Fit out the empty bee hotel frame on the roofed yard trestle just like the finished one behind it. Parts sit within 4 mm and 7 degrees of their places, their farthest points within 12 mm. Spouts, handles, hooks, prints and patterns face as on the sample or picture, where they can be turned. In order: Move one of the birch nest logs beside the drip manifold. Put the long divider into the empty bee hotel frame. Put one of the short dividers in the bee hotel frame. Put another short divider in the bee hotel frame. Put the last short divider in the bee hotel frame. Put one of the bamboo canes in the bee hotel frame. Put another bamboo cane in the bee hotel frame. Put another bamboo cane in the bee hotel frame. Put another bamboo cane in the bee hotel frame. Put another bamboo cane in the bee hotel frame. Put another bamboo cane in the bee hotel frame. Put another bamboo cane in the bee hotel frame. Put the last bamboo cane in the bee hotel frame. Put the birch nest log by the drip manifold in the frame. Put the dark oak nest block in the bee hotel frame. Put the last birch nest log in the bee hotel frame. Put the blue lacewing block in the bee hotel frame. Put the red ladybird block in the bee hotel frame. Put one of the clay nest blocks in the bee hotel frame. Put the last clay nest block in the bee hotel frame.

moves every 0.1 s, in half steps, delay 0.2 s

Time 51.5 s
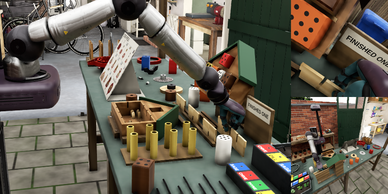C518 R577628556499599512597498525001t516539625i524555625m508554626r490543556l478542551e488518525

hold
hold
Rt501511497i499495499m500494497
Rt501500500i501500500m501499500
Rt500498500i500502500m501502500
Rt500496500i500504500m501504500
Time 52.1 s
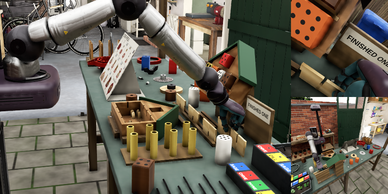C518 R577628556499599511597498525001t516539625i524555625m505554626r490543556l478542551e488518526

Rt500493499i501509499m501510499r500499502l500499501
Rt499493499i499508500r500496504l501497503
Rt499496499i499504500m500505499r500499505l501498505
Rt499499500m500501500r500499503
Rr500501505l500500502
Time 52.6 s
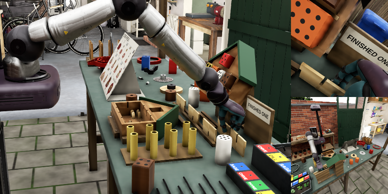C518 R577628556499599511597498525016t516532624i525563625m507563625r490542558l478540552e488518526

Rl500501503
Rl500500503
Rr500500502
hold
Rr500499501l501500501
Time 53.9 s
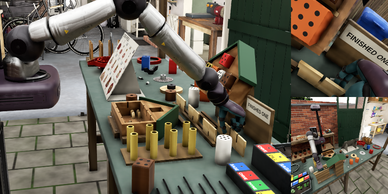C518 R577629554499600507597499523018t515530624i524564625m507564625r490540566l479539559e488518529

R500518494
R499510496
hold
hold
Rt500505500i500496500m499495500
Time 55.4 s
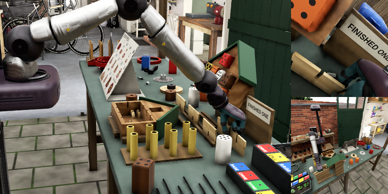C518 R578633551500600500598500519004t515535625i524554626m506554625r490540565l479539559e489519536

Rt503529488i497489495m499488494l500500497
Rt503527488i497488495r500500497
Rr500500497l501501498
Rl501501498
Rr500500497l500501498
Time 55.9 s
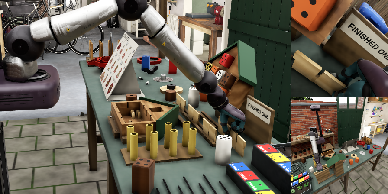C518 R578633551500600500598500519000t515539624i523554625m507554625r490540562l479540556e489519536

hold
Rr500501497l500500498
Rl502498500
hold
hold
Rl501499501
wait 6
R497488499
R497474499500498500500
R493458498
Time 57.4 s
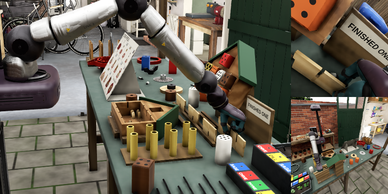C518 R578633551500600500598500519000t515539624i523554625m507554625r491541557l480538554e489519536

R484450497500496500500
R468452492500496500500
R456454490500494500500
R457446492
R465434502
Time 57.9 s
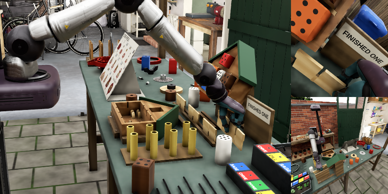C518 R576625551500600500598500521000t515539624i523555625m507554625r491541557l480538554e486512535

R463428515
R451430530
R426442547
R402456564
R383468571500498500500
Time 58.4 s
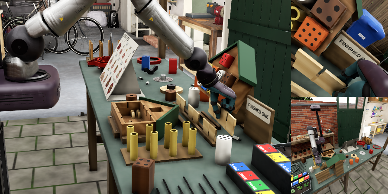C518 R567612552500600500597500523000t515539624i523555625m507554625r491541557l480538554e477499534

R372476570502498499500
R362486566501494497500
R349498559502490495500
R342506556502486493500
R338510553502484493500e458468489
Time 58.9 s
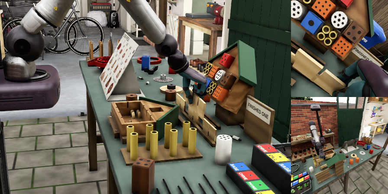C518 R542605567501600500597499524000t515539624i523555625m507554625r491541557l480538554e463484543

R338512553502484495500e463476498
R342514551504484494500
R357518546504486494500
R382524537502486495500
R423530523501490497500
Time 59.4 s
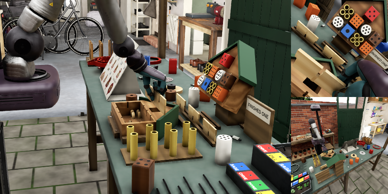C518 R507607579506600502594493535000t515539624i523555625m507554625r491541557l480538554e453477543

R460532512502492499500
R484522503
hold
hold
hold
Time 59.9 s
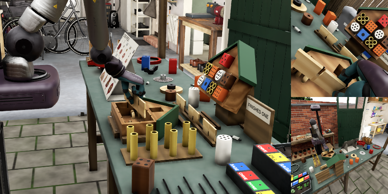C518 R491613585509600504590490542000t515539624i523555625m507554625r491541557l480538554e456479547

R499500498
hold
hold
hold
hold
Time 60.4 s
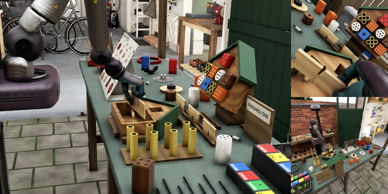C518 R491614585509600505590490542000t515539624i523555625m507554625r491541557l480538554e457480547

R499498496
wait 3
R497502497497494499500
R497506497495488498500
R497514497495488498500
R497520499
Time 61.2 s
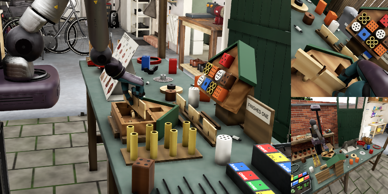C518 R491614585509600504590490543000t515539624i523555625m507554625r491541557l480538554e457480546

R497528499
R497532499501500497500
R497534497502502495500
R497530497502506495500
R497522499502516495500
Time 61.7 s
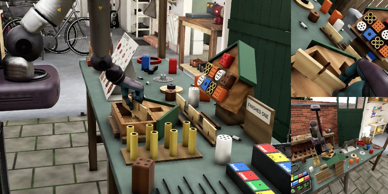C518 R491619585510599503588490547000t515539624i523555625m507554625r491541557l480538554e463484548

R497512499502526495500
R497506499502530495500
R497502499501528497500
R497500499499520498500
hold
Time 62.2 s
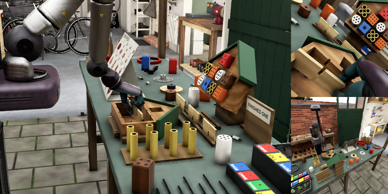C518 R491623585514599503593485533000t515539624i523555625m507554625r491541557l480538554e468491553

hold
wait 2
R499504496
R499508496
R499510496502498499500
hold
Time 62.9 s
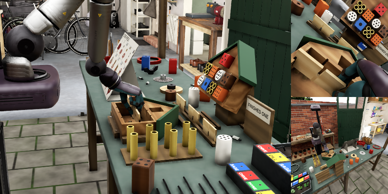C518 R491623585515599501595485527000t515539624i523555625m507554625r491541557l480538554e467491557

R499506496
R499506498500500500500
R499506498
R499508496499500503500
hold
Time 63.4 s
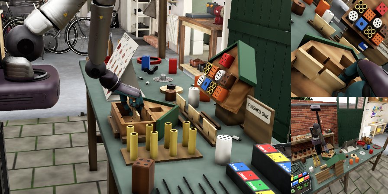C518 R490625585515599502595485528000t516539624i523555625m507554625r491541557l480538554e469493557

hold
hold
R499504498499500509500
R502510499497500516500
R502514499497500520500
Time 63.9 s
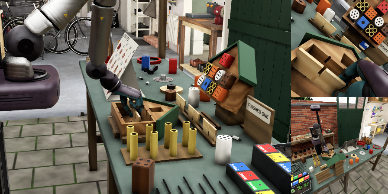C518 R490626585514599502595486528000t516539624i523555625m507554625r491541557l480538554e469493557

R502518499496500518500
R501520497
R501520497498500507500
R499518498
R499514498499500503500
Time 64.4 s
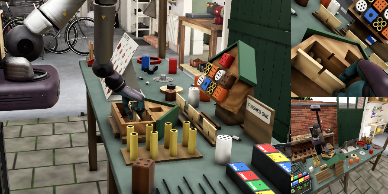C518 R491629585502600499596498528000t516539624i523555625m507554625r491541557l480538554e469492556

R499510498
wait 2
R499504498t502520492i498490496m499491496l500500501
R499500498t501507498i499497499m500497499l499500500
R499494498t500499500i500501500m500501500l501500500
R499488496t500497500i500503500m500503500l501500500
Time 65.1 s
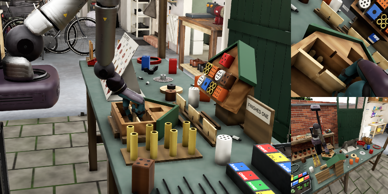C518 R491631585500600498596500528000t516539624i523555625m507554625r491541557l480538554e470494557

R499476498t500496500i500505500m500505500l501500500
R497464499t500493500i500508500m500509500r500500503l500500503
R497440499i501506500m499507500r500499503
R501420496t499497500i501503500r499501505
R518404490502502499500r499500505l500500502
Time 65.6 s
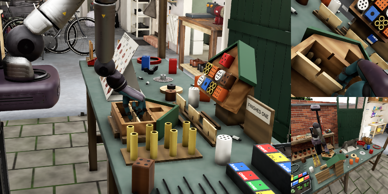C518 R491628585500600498596500528011t516534624i523560625m507560625r491541558l479538554e467490556

R541408479
R582436461503502497500r500499503
R616468444502502495500r500500502l500501501e514498444
R639492432502504493500r500500502e548522438
R647500429502504493500l500501501
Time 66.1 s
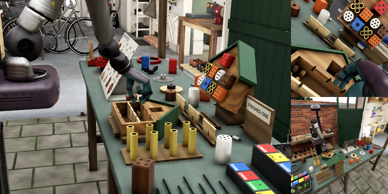C518 R497610582501600499596499528018t515530624i524563625m506564625r490540564l479538558e450476549

R647500429504504492500
R645500430504504492500
R644500432504504492500
R639504438504504492500
R627516457
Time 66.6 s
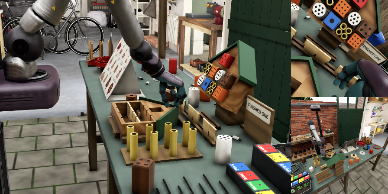C518 R529609568506600501597494525018t515530624i524563625m506564625r490540566l479539559e462483536

R608526477
R577528496
R548522504
R521512505
R507504502
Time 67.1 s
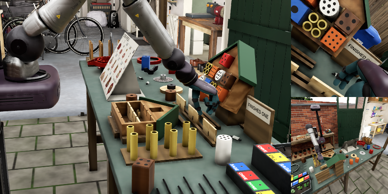C518 R556613559508600502597492523018t515530624i524563625m506564625r490540566l479539559e474495531

hold
hold
R500508500499500498500
R500520500
R503540501
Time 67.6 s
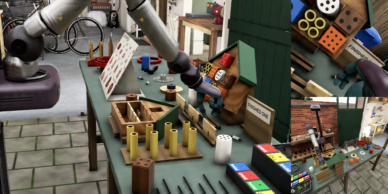C518 R559615560509600502597491523018t515530624i524563625m506564625r490540566l479539559e476497532

R504554501
R505552502
R503540501
R501520502
hold
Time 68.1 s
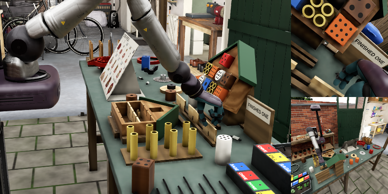C518 R561625560509600502597491523018t515530624i524563625m506564625r490540566l479539559e481504531

hold
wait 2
Rt500505500i500495500m500495500
hold
Rt500505500i500495500m500495500
Rt500505500i500495500m500495500
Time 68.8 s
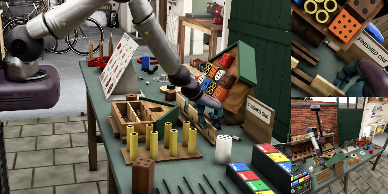C518 R561626560509600502597490523016t515531624i524562625m506563625r490540566l479539559e482506531

Rt500504500i500495500m500495500
Rt500505500i500494500m500495500
R497500499t500501500i500499500m500499500
R497500499t501511496i499495498m500496498r500500499l500500499
Rt502522491i498491496m499492495r500500497l501500497
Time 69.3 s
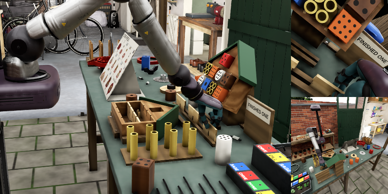C518 R561626560509600502597490523004t515537625i524555626m506555626r490540566l479539559e482506531

Rt503528487i497487494m499488493
Rt503526488r500500497l501501497
Ri496486494m500487493r500500497l501501498
Rl500500498
Ri497486494r500500497l500500498
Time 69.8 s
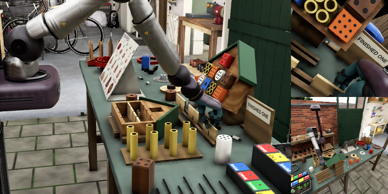C518 R561626560509600502597490523000t515540624i524555625m506555625r490540563l479540556e482506531

hold
Rt503526488r500501497l500501498
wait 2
Rr500501498l500501499
R498498501
hold
Rt503526488m496487493r500501499l500501499
hold
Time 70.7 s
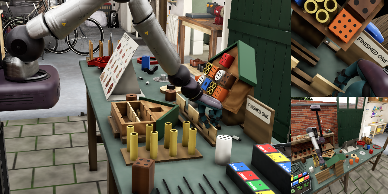C518 R561626560509600502597490523000t515539624i524554625m509554625r490542557l478541552e482506531

hold
Rl501498502
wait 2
Rl501498502
hold
Rl502498502
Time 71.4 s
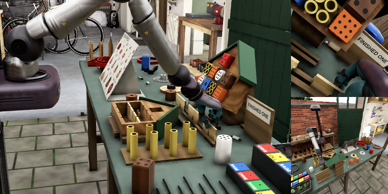C518 R561626561509600502597490523000t515539624i524554625m508555625r490543556l479539553e482506531

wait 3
R500486500
R497470499
R493442498
R482420496
R464398494500498500500
R444392490500492500500
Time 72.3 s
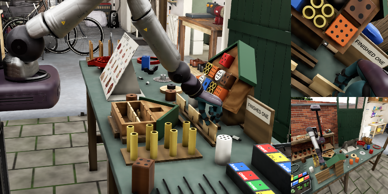C518 R560622561509600502597490523000t515539624i524554625m508555625r490543556l480538555e480503532

R425412497499472503500
R412442508498450505500
R408474515498434507500
R412488520498426507500
R415496524498424507500
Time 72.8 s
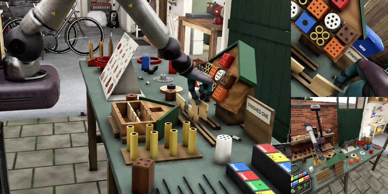C518 R548603560508600502593492537000t515539624i524554625m508555625r490543556l480538555e466487523

R416498525498422507500e491538401
R416498525498422507500
R414498526499424509500
R414500526499424509500
R414500526499424509500
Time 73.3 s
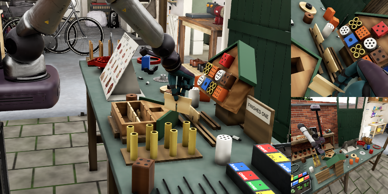C518 R529601565501600502559497581000t515539624i524554625m508555625r490543556l480538555e462492500

R414500526498424507500
R414502526498424507500
R414510522498430507500
R419520518498442507500
R437526507498462505500
